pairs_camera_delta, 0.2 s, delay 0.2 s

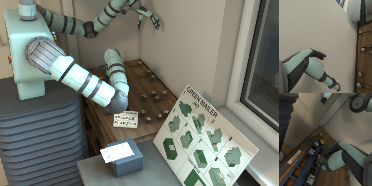R -151 -65 1602, 0 84 54, -25 -52 81, 14, tips 13 25 104, 21 51 105, 6 52 105. L 43 -336 1607, 12 72 69, -97 -5 22, 81, tips 12 10 103, 20 -89 104, 5 -89 105. Base. Camera 933, 0 -84 -55

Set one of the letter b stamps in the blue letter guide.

R: position x=-24 y=-20 z=+71 rotation rx=+0.3 ry=-6.3 rz=-4.5 grip=-13 thumb thumb_x=+2 thumb_y=+16 thumb_z=-6 index index_x=-2 index_y=-9 index_z=-3 middle middle_x=-1 middle_y=-8 middle_z=-4 | L: position x=-1 y=-1 z=+1 rotation rx=-0.1 ry=+0.0 rz=+0.0 thumb thumb_x=+0 thumb_y=+0 thumb_z=+0 index index_x=+0 index_y=+0 index_z=+0 middle middle_x=+0 middle_y=-1 middle_z=+0 | base forward=+0 left=+0 turn_left=+0.0
